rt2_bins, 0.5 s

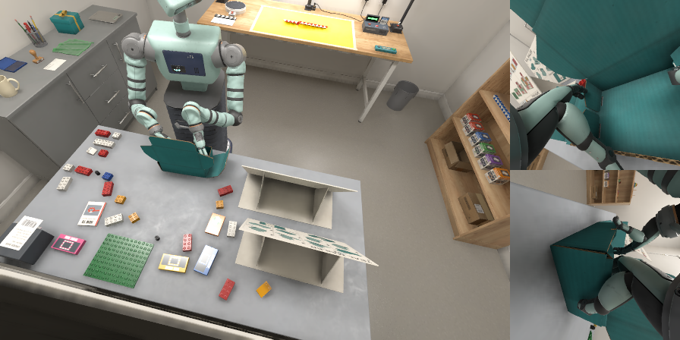R 498 -40 846, 70 0 -71, 6 100 6, 42, tips 13 14 105, 15 71 105, 3 65 105. L 474 118 856, 3 1 -100, -86 -50 -3, 81, tips 13 31 88, 18 -110 89, 2 -109 92. Base. Camera 1165 348 1741, -57 3 -82, -5 100 7

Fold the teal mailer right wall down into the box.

0 128 124 115 115 134 127 166 128 128 128 129 127 128 128 128 128 126 129 127 128 130 130 0 128 128 128 128 128 128 129 127 128 128 128 128
